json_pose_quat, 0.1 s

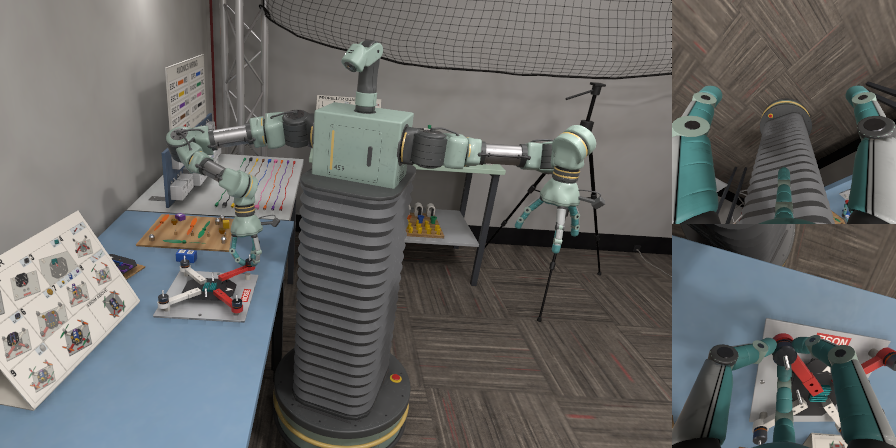R 305 -244 71, 7 14 -99, 100 4 8, 22, tips 0 -18 146, 17 10 146, -17 10 146. L 204 579 304, 0 0 -100, 99 15 0, 142, tips 0 82 147, 71 -41 147, -71 -41 147. Base. Camera 1485 420 810, -87 -29 -41, -34 94 6
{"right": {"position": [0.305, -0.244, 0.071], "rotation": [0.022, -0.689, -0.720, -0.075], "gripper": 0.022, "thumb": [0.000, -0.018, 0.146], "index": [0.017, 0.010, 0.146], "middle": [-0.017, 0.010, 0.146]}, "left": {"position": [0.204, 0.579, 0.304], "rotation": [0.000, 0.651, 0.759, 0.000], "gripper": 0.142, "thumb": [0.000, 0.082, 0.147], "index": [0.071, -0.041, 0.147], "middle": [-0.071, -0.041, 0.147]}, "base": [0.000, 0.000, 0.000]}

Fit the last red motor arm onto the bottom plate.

{"right": {"position": [0.304, -0.246, 0.071], "gripper": 0.007, "thumb": [0.000, -0.009, 0.142], "index": [0.003, 0.002, 0.139], "middle": [-0.003, 0.003, 0.139]}}
